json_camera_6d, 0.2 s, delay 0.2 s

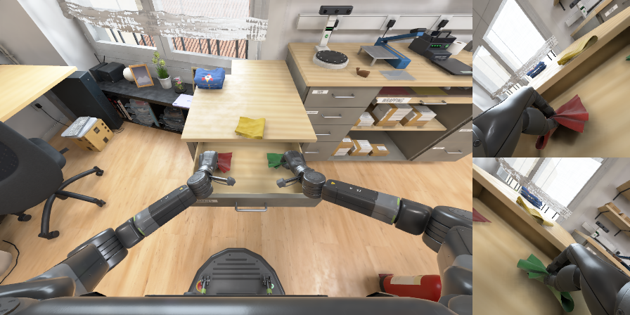R 220 24 749, -6 17 98, -13 -98 16, 0, tips 15 38 126, 21 52 126, 3 53 127, -13 47 122, -27 49 109. L -96 24 747, 3 16 99, -4 99 -16, 0, tips 14 -38 126, 18 -52 126, 5 -52 126, -13 -47 122, -28 -49 109. Base. Head 0 49. Camera 1339, 0 -60 -80
{"right": {"position": [0.220, 0.024, 0.749], "rotation": [-0.990, 0.114, -0.080, -0.125, -0.979, 0.159], "gripper": 0.000, "thumb": [0.015, 0.038, 0.126], "index": [0.021, 0.052, 0.126], "middle": [0.003, 0.053, 0.127], "ring": [-0.013, 0.047, 0.122], "little": [-0.027, 0.049, 0.109]}, "left": {"position": [-0.096, 0.024, 0.747], "rotation": [0.999, 0.035, -0.032, -0.040, 0.986, -0.161], "gripper": 0.000, "thumb": [0.014, -0.038, 0.126], "index": [0.018, -0.052, 0.126], "middle": [0.005, -0.052, 0.126], "ring": [-0.013, -0.047, 0.122], "little": [-0.028, -0.049, 0.109]}, "base": [0.000, 0.000, 0.000], "head": [0.001, 0.850]}

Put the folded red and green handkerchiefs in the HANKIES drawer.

{"right": {"position": [0.220, 0.043, 0.746], "rotation": [-0.990, 0.113, -0.079, -0.128, -0.970, 0.208], "gripper": 0.000, "thumb": [0.016, 0.054, 0.121], "index": [0.020, 0.043, 0.123], "middle": [0.004, 0.048, 0.124], "ring": [-0.013, 0.048, 0.122], "little": [-0.027, 0.049, 0.109]}, "left": {"position": [-0.095, 0.042, 0.744], "rotation": [0.999, 0.030, -0.021, -0.034, 0.978, -0.205], "gripper": 0.000, "thumb": [0.017, -0.063, 0.116], "index": [0.019, -0.037, 0.120], "middle": [0.005, -0.045, 0.123], "ring": [-0.013, -0.048, 0.121], "little": [-0.027, -0.049, 0.109]}, "base": [0.000, 0.000, 0.000], "head": [0.002, 0.850]}
